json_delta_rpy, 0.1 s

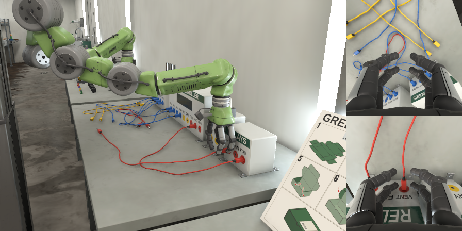R 601 -399 58, 2 0 -100, 0 100 0, 29, tips 18 -23 146, 18 21 146, -18 22 146, -18 -22 147. L 468 372 147, 0 0 -100, 67 74 0, 23, tips 18 19 147, 18 -19 147, -18 -19 147, -18 19 146. Base. Camera 117 -1219 454, 34 89 -29, 93 -36 0

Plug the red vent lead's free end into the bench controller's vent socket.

{"right": {"position": {"x": -11.3, "y": 3.3, "z": 9.1}, "rotation": {"roll": 0.0, "pitch": 0.0, "yaw": 0.2}, "grip": 0.25, "thumb": {"thumb_x": 0.0, "thumb_y": 1.0, "thumb_z": -0.2}, "index": {"index_x": 0.0, "index_y": -1.6, "index_z": 0.6}, "middle": {"middle_x": 0.0, "middle_y": -1.7, "middle_z": -0.4}, "ring": {"ring_x": 0.0, "ring_y": 1.7, "ring_z": -0.4}}}
